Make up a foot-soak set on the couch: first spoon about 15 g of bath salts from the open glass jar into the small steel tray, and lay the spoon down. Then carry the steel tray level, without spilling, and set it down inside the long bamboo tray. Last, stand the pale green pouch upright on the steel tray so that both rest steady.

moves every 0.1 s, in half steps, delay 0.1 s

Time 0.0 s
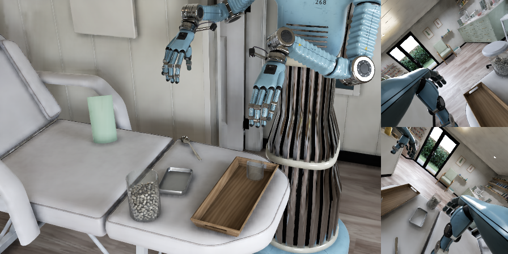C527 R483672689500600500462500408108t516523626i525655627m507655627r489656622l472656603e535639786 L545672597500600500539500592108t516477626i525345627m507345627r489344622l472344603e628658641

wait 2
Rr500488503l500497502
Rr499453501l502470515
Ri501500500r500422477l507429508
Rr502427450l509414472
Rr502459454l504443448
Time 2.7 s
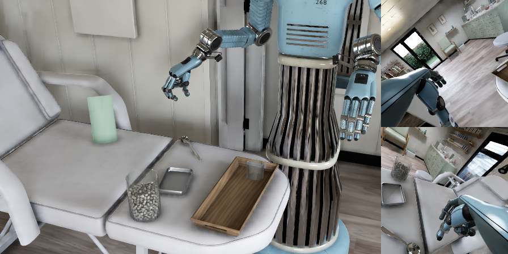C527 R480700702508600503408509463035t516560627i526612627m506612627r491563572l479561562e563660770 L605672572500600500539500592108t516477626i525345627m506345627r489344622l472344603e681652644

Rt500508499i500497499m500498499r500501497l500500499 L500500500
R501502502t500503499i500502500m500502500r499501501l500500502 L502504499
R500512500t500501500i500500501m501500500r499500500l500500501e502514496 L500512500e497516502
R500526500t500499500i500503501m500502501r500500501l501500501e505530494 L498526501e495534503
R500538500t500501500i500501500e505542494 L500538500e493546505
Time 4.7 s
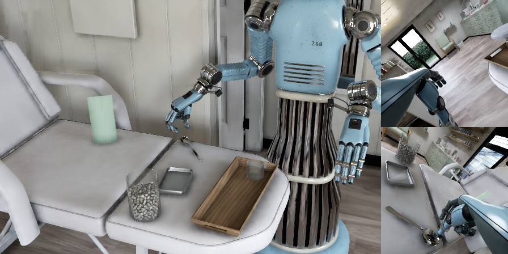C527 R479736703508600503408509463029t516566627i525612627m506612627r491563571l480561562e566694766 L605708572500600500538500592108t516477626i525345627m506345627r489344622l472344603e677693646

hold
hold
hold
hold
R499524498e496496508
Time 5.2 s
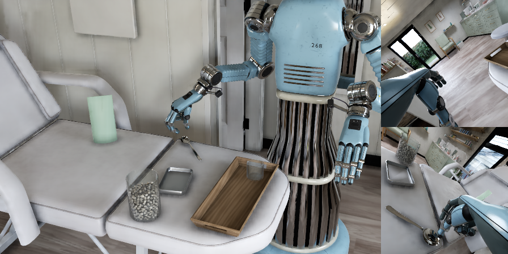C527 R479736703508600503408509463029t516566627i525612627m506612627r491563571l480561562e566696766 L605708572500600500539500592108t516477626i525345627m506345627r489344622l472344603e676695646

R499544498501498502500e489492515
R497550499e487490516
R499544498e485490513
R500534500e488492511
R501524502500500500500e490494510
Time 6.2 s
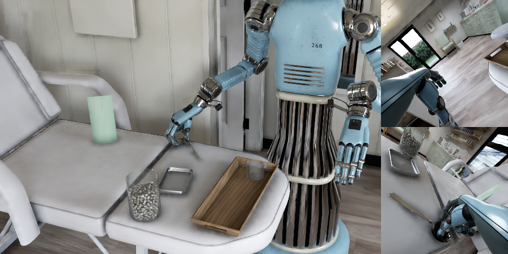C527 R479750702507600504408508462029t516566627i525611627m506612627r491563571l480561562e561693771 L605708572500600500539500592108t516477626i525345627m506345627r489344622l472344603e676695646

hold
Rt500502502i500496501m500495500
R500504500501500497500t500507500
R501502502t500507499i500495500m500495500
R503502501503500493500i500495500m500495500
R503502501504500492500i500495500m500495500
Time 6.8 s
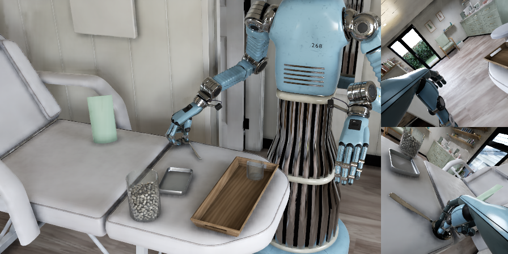C527 R479750702509600504408510462018t516572627i525607627m506607628r491563571l480561562e561692771 L605708572500600500539500592108t516477626i525345627m507345627r489344622l472344603e676695646

R501502502504500492500i500495501m500495500
R502500503502500492500i500495500m500495500
R504500502502500492500t500496502i500495500m500495500
R503502501504500492500t499495502i500495500m500495500
R503500501504500492500i500495500m500495500
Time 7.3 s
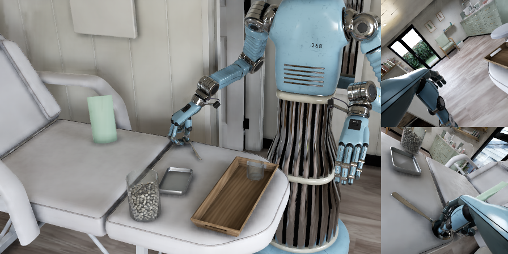C527 R480750703517598506409518462010t516573628i525599627m506598627r491563571l480561562e557692772 L605708572500600500539500592108t516477626i525345627m506345627r489344622l472344603e676695646

R501500502503500493500i500495500m500496500
R501500502503500493500t500503498i500499500m500500499
R503502501503500493500t501507496i499499499m500499499r499500497l500500497
R502502499503500493500t501510495i499497498m500497498r500499496l501500496
Rt501507496
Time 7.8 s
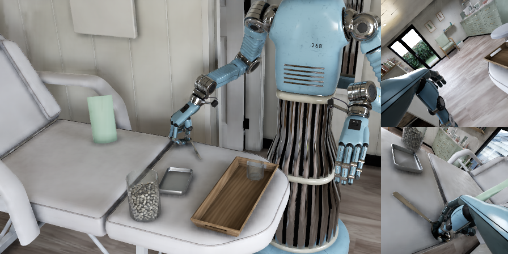C527 R481750703523597509411525463003t516575626i525595627m506595626r491563570l479561561e553692772 L605708572500600500539500592108t516477626i525345627m506345627r489344622l472344603e676695646

R501500502t500506498i499494499m500494499r500500496l501500496
Rr499500496
Rr499500496l501500497
Rr500500496l500500497
R500502500t501506498r500500496l500500497
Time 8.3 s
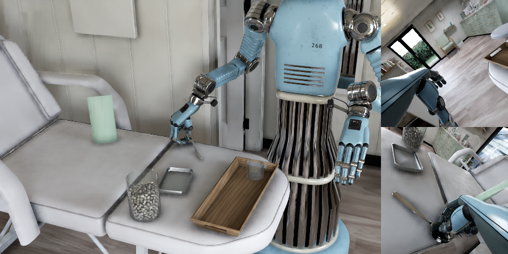C527 R481750703524597510411526463000t516578625i525592627m507591626r491562564l479561555e552692772 L605708572500600500539500592108t516477626i525345627m506345627r489344622l472344603e676695646

Rr500500496l500500497
R500500500r499501497l500501497
R500492500
R500482500
R500470500t500505498r500502499
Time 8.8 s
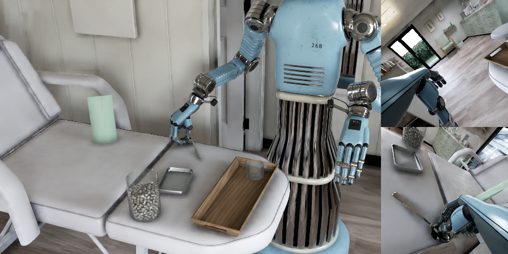C527 R481749703524597510411526463000t517578625i525592627m507591626r490562559l478562551e551691772 L605708572500600500539500592108t516477626i525345627m507345627r489344622l472344603e676695646

R500462500
R500454500
R500452500
R500470500
R500490500502500499500
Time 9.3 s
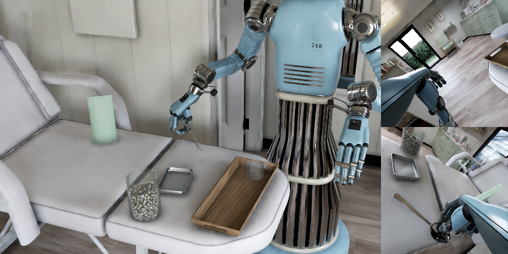C527 R481738703524597510411526463000t516578625i525592627m507591626r491564558l478562551e549689774 L605708572500600500539500592108t516477626i525345627m507345627r489344622l472344603e676695646

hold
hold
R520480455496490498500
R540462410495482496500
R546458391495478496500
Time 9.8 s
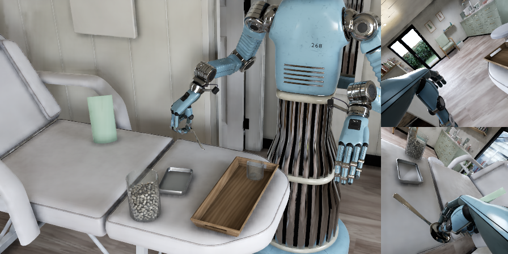C527 R484735697525596510413527458000t516578625i525592627m507591626r491564558l478562551e547690773 L605708573500600500539500592108t516477626i525345627m507345627r489344622l472344603e676695646

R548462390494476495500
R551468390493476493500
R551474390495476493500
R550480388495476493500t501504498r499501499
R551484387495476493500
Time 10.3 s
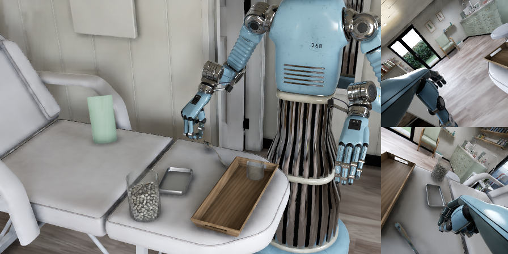C527 R497726667527596511425528440000t516580624i524590626m507590626r491564558l478562551e534698755 L605708572500600500539500592108t516477626i525345627m506345627r489344622l472344603e676695646

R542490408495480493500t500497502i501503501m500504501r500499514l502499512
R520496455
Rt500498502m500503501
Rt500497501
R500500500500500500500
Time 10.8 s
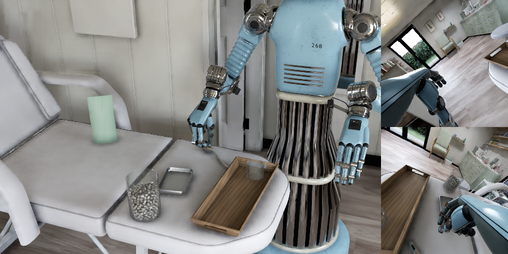C527 R504725651529595512434529431000t516577626i525593627m507593627r491563572l480561563e527702740 L605708572500600500539500592108t516477626i525345627m506345627r489344622l472344603e676695646

Rt500496500i500512500m500512500
Rt500494501i501516500m500516500
Rt499490501i500513500m500513500
Rt500494500
hold
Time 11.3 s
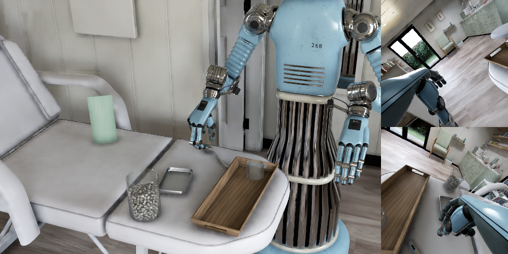C527 R504725651529595513434529431024t516568627i526608627m507608627r491563572l480561563e527702740 L605708572500600500539500592108t516477626i525345627m506345627r489344622l472344603e676695646

Rt501502499
Rt500503500
R504502492
R510506479t500501498
R518516459
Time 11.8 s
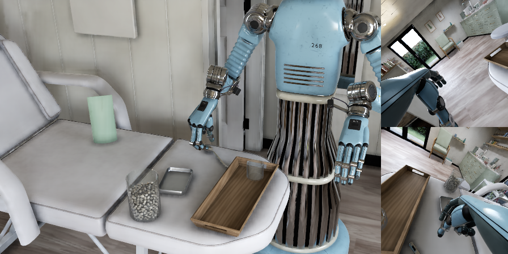C527 R505725650529595512434529431023t516569627i526609627m507609627r491563572l480561563e527702739 L605708572500600500539500592108t516477626i525345627m506345627r489344622l472344603e676695646

R527524440 L500500500
R536530425
R538532414
R542534408
R542534408
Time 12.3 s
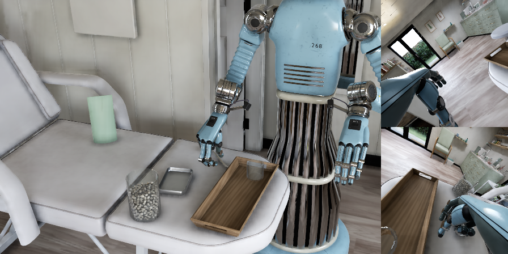C527 R513733631529595513434530431024t516568626i526609627m507609627r491563572l480561563e530706724 L605708572500600500538500592108t516477626i525345627m507345627r489344622l472344603e676695646

R542534408
R542534408
R541532411497498499500e507490429
R538528418497496499500e490484436
R529516432496492498500e489484449
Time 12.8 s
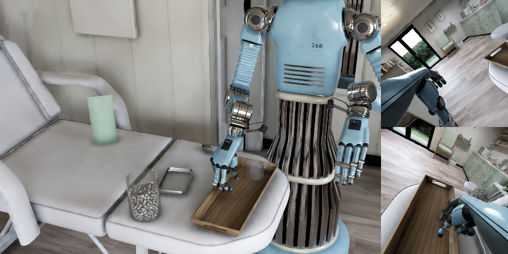C527 R524742606529595514435530431024t516568626i526609627m507609627r491563572l480561563e535706702 L605708572500600500539500592108t516477626i525345627m506345627r489344622l472344603e676695646

R520504448497486495500
R513488467495478493500
R508476483494470492500
R501468494495468489500
R499464498495466489500t500501501i500497500m500497500
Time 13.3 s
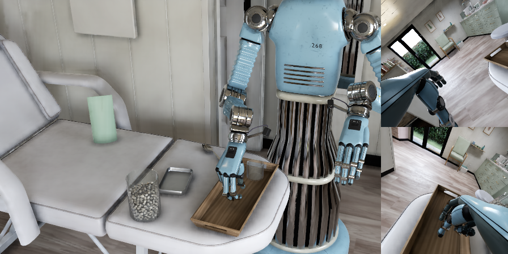C527 R528740596531594517451531418024t516568626i526609627m507609627r491563572l480561563e530702693 L605708572500600500539500592108t516477626i525345627m506345627r489344622l472344603e676695646

R502466499497464492500t500503501
R505470497501464494500t500503502i500498500m500499500r500500499l500500499
R509476499505464497500t500500501m500499500r500500499
R513478498507464500500t500500499r499500500l501500500
R515482497509464503500t500500498r500500501
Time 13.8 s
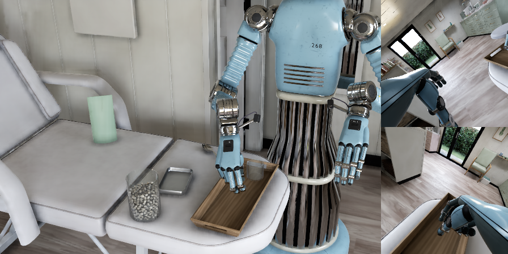C527 R530732596528592528483534408018t516572628i526606627m507606627r491563571l479561562e521697691 L605708572500600500539500592108t516477626i525345627m506345627r489344622l472344603e676695646

R517484496509464503500t500499499
R516486499509466506500t500500499
R517486500509466506500
R518484498507464507500
R518486498507464507500
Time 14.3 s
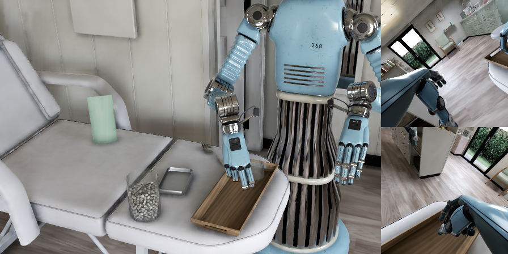C527 R534728596511590543512542410018t516572626i526606627m507606627r491563572l480561563e516690683 L605708572500600500539500592108t516477626i525345627m506345627r489344622l472344603e676695646

R519488499507464507500
R519490499507464507500
R517490500506464508500
R517492500506466508500
R520492501506466508500
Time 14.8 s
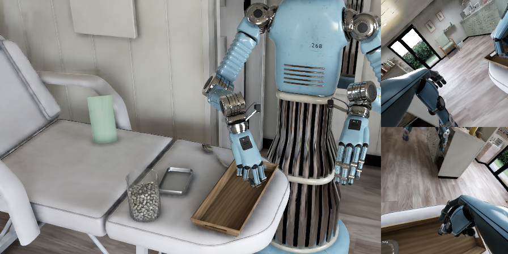C527 R538725596488587549538549422017t516572626i526606627m507606627r491563572l480561563e516683674 L605708572500600500539500592108t516477626i525345627m506345627r489344622l472344603e676695646

R520492501504464509500
R520494501503464508500
R518496502503464508500
R517496503502464511500
R517496503502466511500
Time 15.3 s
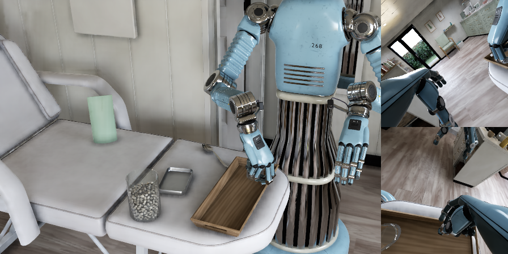C527 R542724596465583544557556440017t516572626i526606627m507606627r491563572l480561563e517678667 L605708572500600500539500592108t516477626i525345627m506345627r489344622l472344603e676695646

R519498504502466511500
R519498504500464510500
R518500505500464510500
R517500503500464510500
R517502503500466510500
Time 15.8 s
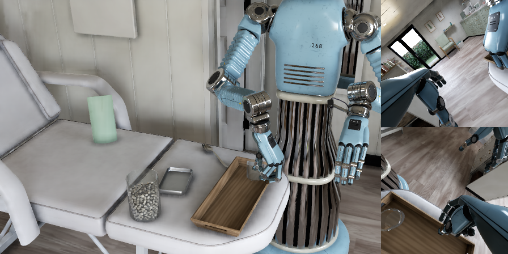C527 R546723596444578529568563462017t516572626i526606627m507606627r491563572l480561563e519675662 L605708572500600500539500592108t516477626i525345627m506345627r489344622l472344603e676695646

R516504506497466509500
R516504506497464509500
R516504506497464509500
R516506506497464509500
R516506506496464508500
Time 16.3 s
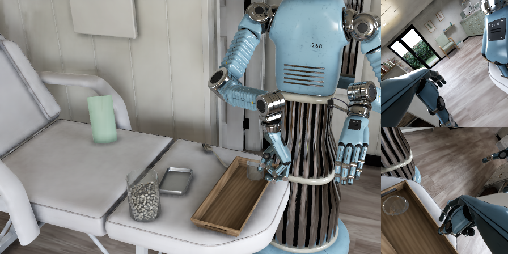C527 R550724596431572505571569484017t516572626i526606627m507606627r491563572l480561563e521673660 L605708572500600500539500592108t516477626i525345627m506345627r489344622l472344603e676695646

R513508505496466508500
R513508505494466509500
R515510507494464509500
R513510508493464507500
R512512507493464507500
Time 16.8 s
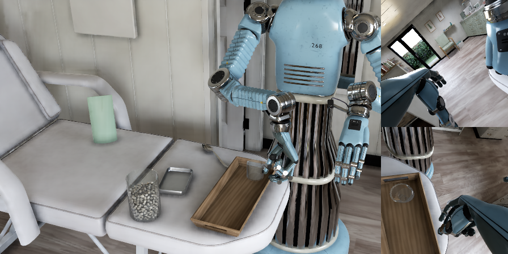C527 R553726596428565477566575504017t516572626i526606627m507606627r491563572l480561563e521673660 L605708572500600500539500592108t516477626i525345627m507345627r489344622l472344603e676695646

R512512507493464507500
R512512507493466505500
R512514507492466503500
R510516508492464506500
R512516507492464506500
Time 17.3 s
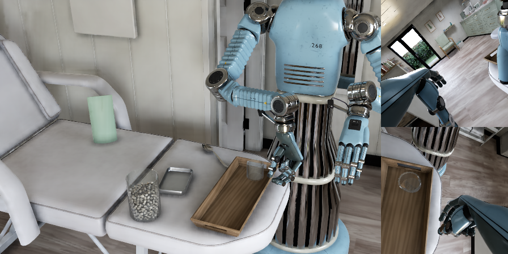C527 R557730596437559449558579520017t516572626i526606627m507606627r491563572l480561563e518675663 L605708572500600500539500592108t516477626i525345627m506345627r489344622l472344603e676695646

R511516505491464504500
R508518504489464502500
R509518506489464502500
R511518505489464502500
R508520504489464502500
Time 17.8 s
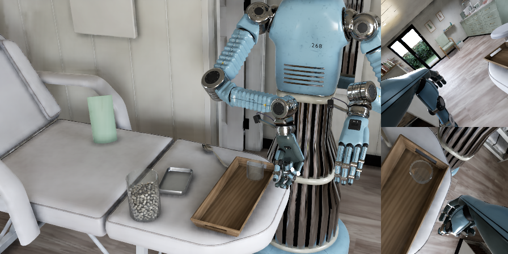C527 R561734596456550425546584530017t516572626i526606627m507606627r491563572l480561563e515676667 L605708572500600500539500592108t516477626i525345627m506345627r489344622l472344603e676695646

R508520504491466501500
R505514504494478499500
hold
hold
hold
